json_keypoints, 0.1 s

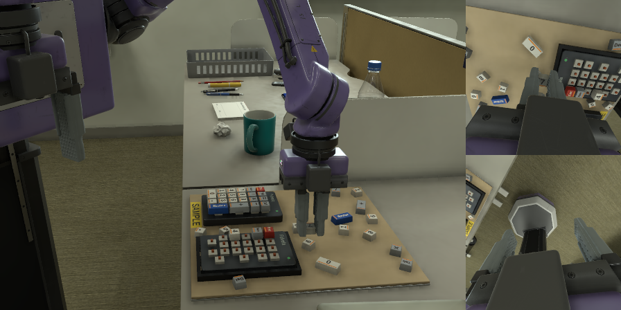R 387 -174 271, 0 0 -100, 0 -100 0, 94. L 537 180 66, 5 -6 -100, -79 -62 0, 17. Base. Camera 794 -404 466, -52 75 -40, 82 57 -1
{"right": {"points": [386.6, -174.4, 390.5, 386.5, -117.3, 270.5, 386.7, -231.3, 270.5]}, "left": {"points": [530.2, 187.0, 186.0, 522.0, 168.3, 66.4, 551.2, 191.1, 66.5]}, "base": [0.0, 0.0, 0.000]}

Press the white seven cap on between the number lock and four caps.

{"right": {"points": [386.4, -174.8, 390.5, 386.4, -117.7, 270.6, 386.6, -231.7, 270.4]}, "left": {"points": [495.1, 170.7, 186.0, 497.9, 152.4, 66.2, 509.3, 184.8, 66.4]}, "base": [0.2, 0.0, 0.000]}
